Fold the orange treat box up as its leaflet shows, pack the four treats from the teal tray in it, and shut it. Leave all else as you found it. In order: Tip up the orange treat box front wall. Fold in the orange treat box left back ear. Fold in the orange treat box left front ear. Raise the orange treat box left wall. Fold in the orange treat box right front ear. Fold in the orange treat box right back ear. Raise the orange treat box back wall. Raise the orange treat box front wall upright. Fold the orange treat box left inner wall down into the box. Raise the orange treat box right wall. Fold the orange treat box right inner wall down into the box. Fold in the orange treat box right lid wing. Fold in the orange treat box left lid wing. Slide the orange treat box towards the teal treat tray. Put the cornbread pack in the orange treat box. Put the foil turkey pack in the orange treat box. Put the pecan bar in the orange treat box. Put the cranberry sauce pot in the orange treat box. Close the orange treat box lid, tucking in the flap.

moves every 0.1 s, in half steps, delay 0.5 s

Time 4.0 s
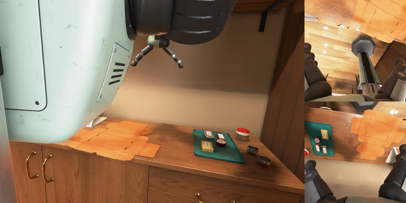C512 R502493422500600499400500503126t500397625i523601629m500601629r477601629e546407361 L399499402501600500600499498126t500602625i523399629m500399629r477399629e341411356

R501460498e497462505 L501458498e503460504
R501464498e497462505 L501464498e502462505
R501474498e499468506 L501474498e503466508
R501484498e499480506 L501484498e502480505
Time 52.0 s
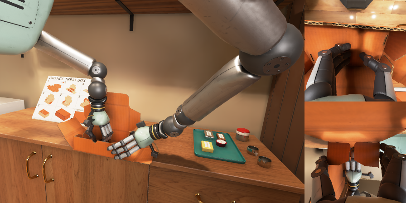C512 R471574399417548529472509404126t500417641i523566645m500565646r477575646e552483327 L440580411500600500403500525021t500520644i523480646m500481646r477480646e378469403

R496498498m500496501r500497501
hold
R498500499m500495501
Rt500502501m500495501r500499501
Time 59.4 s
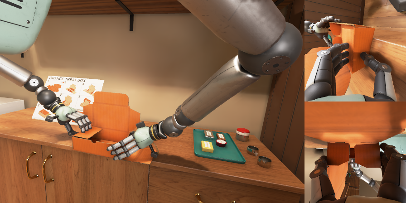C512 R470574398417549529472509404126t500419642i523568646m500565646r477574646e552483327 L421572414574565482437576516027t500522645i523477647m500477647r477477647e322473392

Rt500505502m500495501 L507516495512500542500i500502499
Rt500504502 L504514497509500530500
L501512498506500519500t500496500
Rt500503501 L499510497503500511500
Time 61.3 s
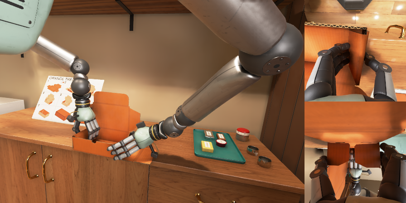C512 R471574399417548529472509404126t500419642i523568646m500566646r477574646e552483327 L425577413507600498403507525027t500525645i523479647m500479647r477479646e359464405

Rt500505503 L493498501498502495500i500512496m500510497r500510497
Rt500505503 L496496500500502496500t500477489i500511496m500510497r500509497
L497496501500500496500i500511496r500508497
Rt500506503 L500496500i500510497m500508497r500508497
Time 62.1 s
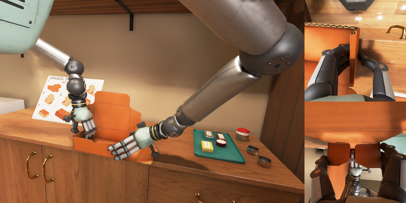C512 R471574399417548529471509405126t500419642i523568646m500567646r477574646e552483327 L423578414512599497404513524004t500512642i523490644m500490644r477490644e353464405

Rt500509504i500497500m500498500r500496500 L500494500t500488494i500506497m500505498r500505498
Rt500507503m500499500r500494500 Lt500498499i500501500m500501500r500501500
Rt500506502i500499500r500494500 L501494498t500501500i500499500m500499500r500499500
Rt500505502r500495500 L500488500502500501500
Rt500515506i500492502m500492502r500496502 L500468500505500512500i500499500m500499500r500499500
Rt500526508i500486503m500486503r500491503 L500446500506500523500t500499499i500499500m500498500r500498500
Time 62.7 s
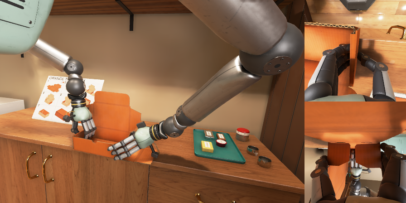C512 R471574399417548529471509405126t500420642i523568646m500567646r477573646e552483327 L423578414513599496404513524004t500512642i523490645m500490644r477490644e353464405

Rt500535508i500482503m500482503r500486504 L495430502505500521500t500502499i500496500m500496500r500496500
Ri500481503r500487503 L485430503503500511500t500508500i500489501m500490501r500490501
Ri500479503m500482503 L469458507t500513501i500487501m500488501r500488502
Rt500530506 L464486508t500510502m500490502r500489502
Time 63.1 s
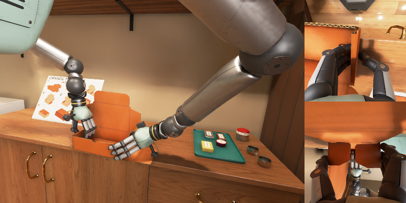C512 R471574399417548529471509405126t500422643i523567646m500567646r477568646e552483327 L423575413509600498404510524009t500516643i523489645m500489645r477489644e355462405

Rt500529506 L475500505i500494500m500493501
Li500497501
hold
Rt500528506i500480503m500483503r500489502 L499498497r500499500
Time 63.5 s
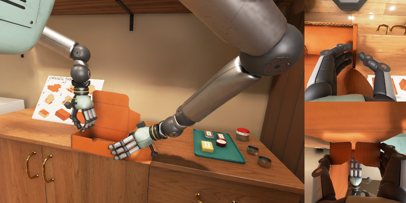C512 R471574399417548529472509404121t500427645i523567646m500565647r477564648e552483327 L420562414500600500403500525023t500522643i523480646m500481645r477481645e356454406

Lt500501500
hold
L495502493500498500500
Rt500527506 L492506489500496500500e500500500
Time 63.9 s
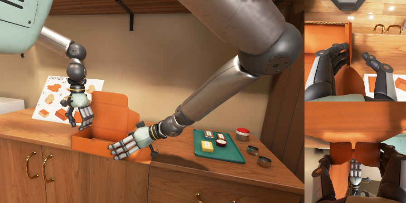C512 R470574399417549529472509404121t500426645i523567646m500565647r477564648e552483327 L417563415500600500403500525036t500527645i523474647m500474647r477475646e354454406

L493514487500496500500
L496520491500496500500
L498522495i500500499
L496522498
L494524499r500499501
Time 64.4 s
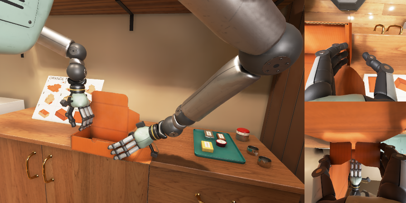C512 R470574399417549529472509404121t500426645i523567646m500565647r477564648e552483327 L417563414500600500403500524037t500528645i523474647m500474647r477474646e354454406

L493520501i500499501
L494510499i500501501
Lm500502500
Rt500526506i500479504 Li500503500r500502500
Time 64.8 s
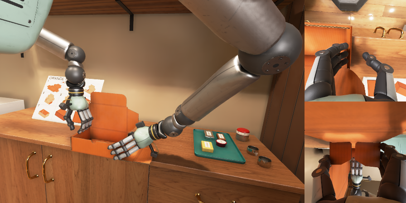C512 R470574399417549529472509404121t500426645i523567646m500565647r477564648e552483327 L417566413501600500402501521037t500528645i523475645m500474646r477474646e354456406

Lm500503500r500503500
hold
L499500497i500504500
L504498497m500504500r500503499
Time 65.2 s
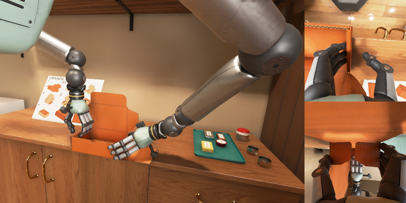C512 R470574399417549529472509404121t500426645i523567646m500565647r477564648e552483327 L417569413500600500402500521039t500528645i523471647m500472647r477472647e355457406

L506488497r500503499
Ri500478503 L505478496i500503499
L498472499i500501499r500499500
L490472502i500499499m500499499r500499500
L485478503i500499500
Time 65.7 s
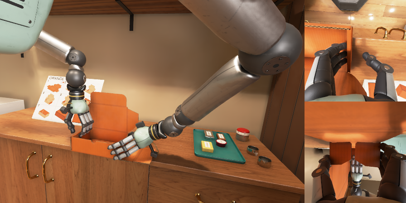C512 R470574399417549528472509404121t500426645i523567646m500565647r477564648e552483327 L418569413500600500402500521037t500528645i523473647m500473647r477473647e355457406

L483488502
L486496502
Li500504499
Li500505499m500505499r500504499
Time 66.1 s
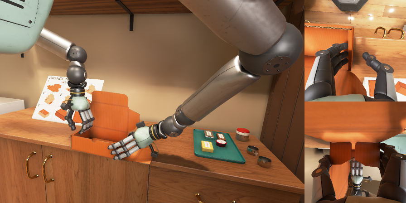C512 R470574399417548529472509404121t500426645i523566646m500565647r477564648e552483327 L418564412500600500402500521037t500528645i523473647m500473647r477473647e355455406

Li500505499
Li500501500m500501500r500501500
Rt500525506
L496502498
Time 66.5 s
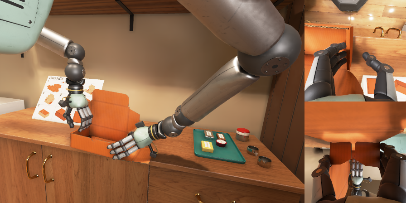C512 R470574399417548529472509404121t500426645i523566647m500565647r477564648e551483327 L416563413500600500402500522040t500528645i523470647m500471647r477471647e353454406

L495508497
L495512497
L496516498
L498518499
L496524498m500500501
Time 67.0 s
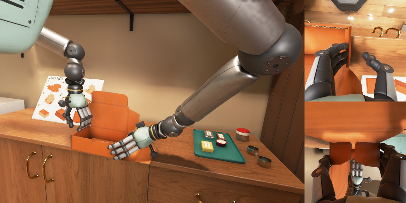C512 R470574399417548529472509404121t500426645i523566646m500565647r477564648e552483327 L416563413500600500402500521037t500528645i523473647m500473646r477474646e353454406

L494528499i500499501
L494530499m500498502r500498502
L491530500i500497502m500497502r500497502
hold
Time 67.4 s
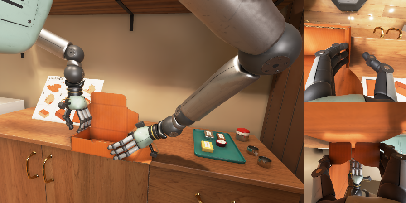C512 R470574398417549528472509404121t500426645i523566646m500564647r477563649e551483327 L416565413501600500402501521036t500528645i523474646m500475646r477475646e352455406

Li500495503m500495503r500495503
hold
Rt500524505 Li500494503m500494503r500494503
Li500494503m500494503r500494503
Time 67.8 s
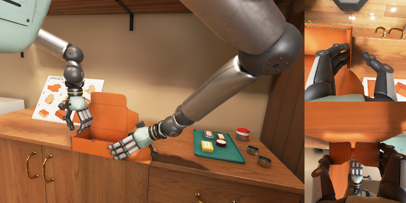C512 R470574398417549529472509404121t500425645i523566647m500564647r477563649e551483328 L417565413502600500402502522034t500528645i523476645m500476645r477476645e352456406

L491534500i500493503m500493503r500493503e520508501
Le524512501
Rt500523506i500480503m500486502r500492501 Li500492504m500492504r500492503
Rt500521506i500481503m500487502r500493501
Rt500520506i500482503m500488502r500494501 Lm500491504
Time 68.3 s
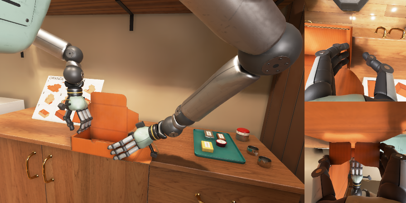C512 R470574398417549528472509404121t500425644i523565647m500564647r477563649e551483328 L416565413503600500402503522034t500528645i523476645m500476645r477476646e351456406

Rt500519506 Li500491504r500491503
Rt500510503i500491502m500494501r500497500 L492536498t500497500i500501501m500500501r500501501
Rt500501500i500500501m500501500r500500499 Lt500493500i500505501m500505501r500506501
Rt500499500i500501500r500501500 Lt500490500i500509501m500509501r500509501
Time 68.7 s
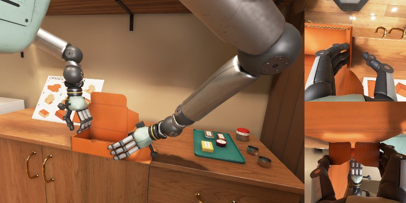C512 R470574398417549528473509404122t500425644i523565647m500564647r477563649e551483328 L416565413503600499403503522035t500528645i523475646m500475646r477475646e352455406

Lt500489500i500510501m500509501r500497501
Ri500501500m500501500r500501501 Lt500499499i500497501m500497501r500498501
Rt500499500 Lt500495498i500499501m500499501r500502500
Rt500496499i500505500m500505500r500505500 Lt500495498i500497503m500497503r500506500
Rt500494498i500511498m500510498r500510497 Lt500494498r500506499
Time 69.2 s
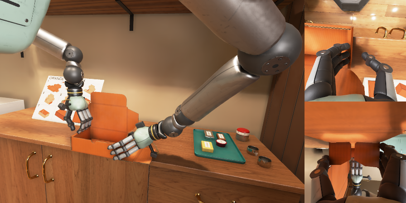C512 R470574398417548528472509404125t500423643i523567647m500565647r477564648e551483328 L418565413504600499403504522024t500523645i523481645m500481645r477481645e352456406

Rt500493496i500515495m500513496r500514495 Lt500495499i500498504m500498504
Rt500492494i500516492m500513494r500514493 Lt500496499i500498503m500498503r500503499
Rt500491492i500516489m500512492r500514491 Lt500496499i500498503m500498503
Rt500489492i500516488m500512492r500513491 L484528501503500504500t500496499i500499503m500499503r500503500
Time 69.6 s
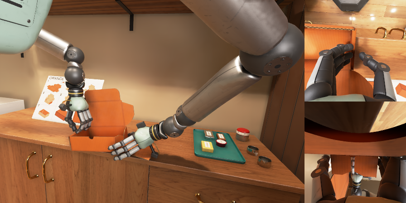C512 R471574398417549529472509404126t500421643i523570646m500568647r477567648e552483327 L417566413502600499402502522011t500516643i523487642m500487642r477482646e353456406

Rt500488490i500516486m500513491r500513491 Lt500496498
Rt500488489i500516486m500513491r500514491 Lt500496498i500499503m500499503r500503499
Rt500490491i500516485m500512492r500512492 Lt500495498i500498503m500498503r500503499
Ri500516485 Li500498504m500498504r500503499
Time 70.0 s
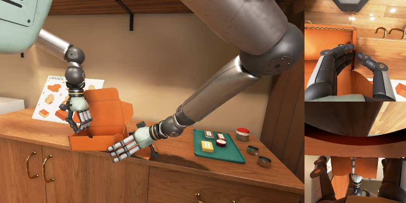C512 R471574398417549529472509404126t500414638i523589638m500583641r477582642e551483327 L417566413502600499402502522004t500511642i523489642m500489641r477486645e353456406

L492522498t500497499i500496504m500496504
Rt500499499i500504495 Lt500500501i500494505m500494505r500499501
Ri500502497 L492516498t500498500i500495505m500495505r500500501
Ri500501499 L492508498t500499500i500494505m500494505r500499501
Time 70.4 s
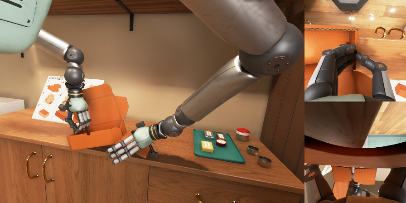C512 R470574398417549529472509404126t500401628i523605626m500597632r477599631e551483327 L416567413501600499402501522000t500508641i523494641m500494640r477489645e353456406

R501498503496498498500i500499500 L495494497t500501501i500493505m500493505r500499501
R504494505487492491500i500498501 L497478496t500500501i500495504m500495504
R514478503484490487500i500497502 L520470492t500499500i500498502m500498502r500501500
R530456495489492490500i500497503 L555470486t500497500i500502500m500502500
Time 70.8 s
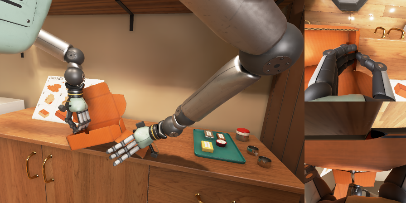C512 R470574398417549529472509404126t500398625i523612619m500601629r477601630e552483327 L416567413500600500402501522000t500509642i523494641m500494641r477490645e353456406

R541448474488494496500i500498502 L581486479t500504502i500499501m500499501r500499501
R547452448485494503500 L593504477e591512498
R537468447486496506500 L570514483t500505502e574510496
R515486472 L529510492e538508497
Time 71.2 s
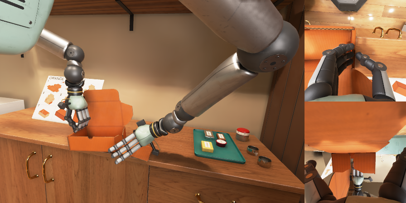C512 R472573400419555521476503403126t500398625i523607624m500601629r477601630e552479330 L417563413500600500402500521003t500509643i523489646m500489646r477489646e354454406

R497496494 Le507506499
hold
hold
hold
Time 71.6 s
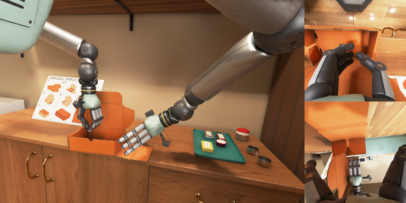C512 R482563391418556513479493402126t500398625i523603629m500601629r477601630e558471324 L435563409500600500402500522006t500512644i523488647m500488646r477489647e370455406

hold
R513482446486496506500 L508530497
R523466395469492511500 L513562498
R533462386469492511500 L510570494
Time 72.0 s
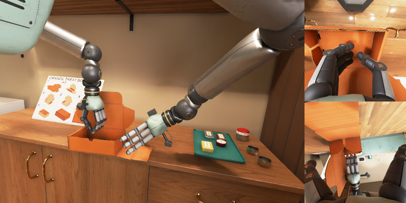C512 R481563390418556512480492402126t500398625i523603629m500601629r477601630e558470324 L435563409500600500402500522007t500513645i523488647m500488647r477489647e371456406

R530468396475496509500 L502562496
R512498409486512506500 L498546499
R490532416495528502500 L496532500
R476556422499536502500 L496520498r500499500
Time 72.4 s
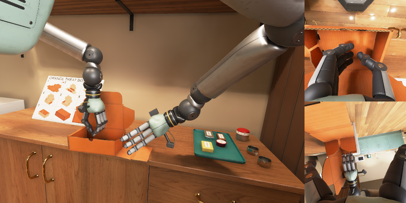C512 R485559379416554504483481403126t500398625i523603629m500601629r477601630e560467318 L437570409500600500402500522007t500513645i523488647m500488647r477489647e374460405

R473568431502536501500 L496520498
R481580458500526500500 L496522498
R489584490500512500500
R489574512e483554541 Lr500498501
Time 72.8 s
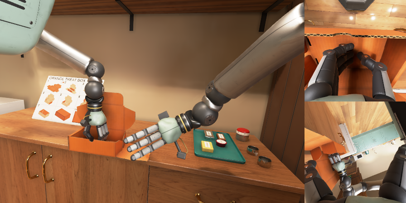C512 R487559359414550506476469408126t500398625i523603629m500601629r477601630e564463303 L438580409500600500402500522007t500513645i523488647m500488646r477489646e376467403

R487556525e484544539 Lm500499501
R487532543e486532540
R489512551e490520533 Lt500500502
R496484543 Lr500497501
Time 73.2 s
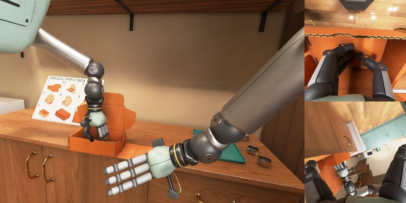C512 R483575349416550522459469414126t500398625i523603629m500601629r477601630e562470300 L438580409500600500402500522007t500514644i523488646m500489646r477489646e376467403

R499460524 Li500499501m500498501
R497436514
R489418512 Lr500497501
R474416516 Lt500501502
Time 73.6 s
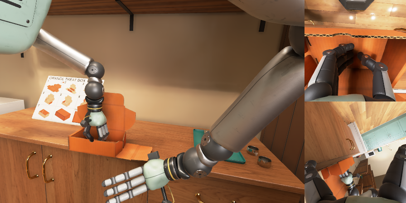C512 R481584357416549522459469414126t500398625i523603629m500601629r477601630e559478309 L438580409500600500402500522007t500514644i523488646m500489646r477489646e377467403

R458422516t500499499 Li500499501
R444434520 Lt500502502
R437448521 Lm500499501
R438464519 L496522498
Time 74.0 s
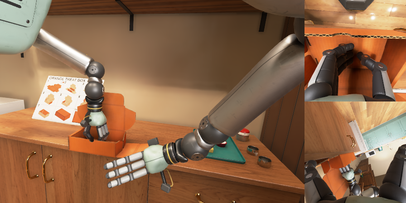C512 R480571361416550522459469414126t500398625i523603629m500601629r477601630e562470306 L438580409499600500402499522007t500513645i523488646m500488646r477488646e377467403

R444478516 Lr500498502
R444488516 Lt500503502
R442496515
R446512512e486526540
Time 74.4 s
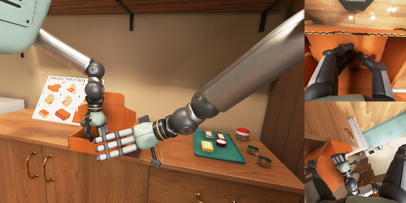C512 R469557365416550523459469414126t500398625i523603629m500601629r477601630e563467305 L438580409499600500402499522007t500513645i523488647m500488646r477488646e377467403

R454526510
R469528507 Lm500498501r500497501
R483524502
R498508499 Lt500503502
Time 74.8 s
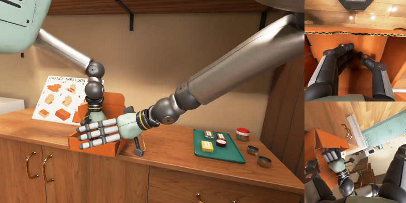C512 R457553369416550523459470414126t500397625i523603629m500601629r477601630e561471311 L438579409500600501402499522007t500513645i523488647m500488647r477488647e377467403

R511490497
R523474494 Lt500504502
R534462491
R546456490
